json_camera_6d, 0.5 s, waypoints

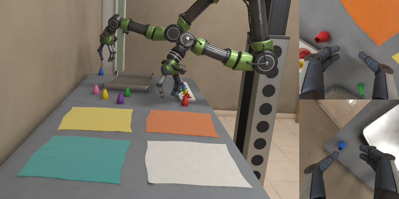R -266 -252 1845, -5 96 27, 82 19 -54, 50, tips 0 -34 145, 12 33 146, -12 33 146. L 83 -26 1312, -5 96 28, -82 12 -56, 47, tips 0 32 145, 12 -31 146, -12 -31 146. Base. Camera 397, 5 -96 -28
{"right": {"position": [-0.266, -0.252, 1.845], "rotation": [0.567, -0.200, 0.799, 0.822, 0.193, -0.535], "gripper": 0.050, "thumb": [0.000, -0.034, 0.145], "index": [0.012, 0.033, 0.146], "middle": [-0.012, 0.033, 0.146]}, "left": {"position": [0.083, -0.026, 1.312], "rotation": [0.574, 0.259, -0.777, -0.817, 0.119, -0.564], "gripper": 0.047, "thumb": [0.000, 0.032, 0.145], "index": [0.012, -0.031, 0.146], "middle": [-0.012, -0.031, 0.146]}, "base": [0.000, 0.000, 0.000]}

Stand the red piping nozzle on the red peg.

{"right": {"position": [-0.266, -0.252, 1.845], "rotation": [0.567, -0.200, 0.799, 0.822, 0.193, -0.535], "gripper": 0.050, "thumb": [0.000, -0.034, 0.145], "index": [0.012, 0.032, 0.147], "middle": [-0.012, 0.032, 0.147]}, "left": {"position": [0.118, -0.054, 1.314], "rotation": [0.582, 0.256, -0.772, -0.812, 0.123, -0.571], "gripper": 0.047, "thumb": [0.000, 0.033, 0.145], "index": [0.012, -0.032, 0.146], "middle": [-0.012, -0.032, 0.146]}, "base": [0.000, 0.000, 0.000]}
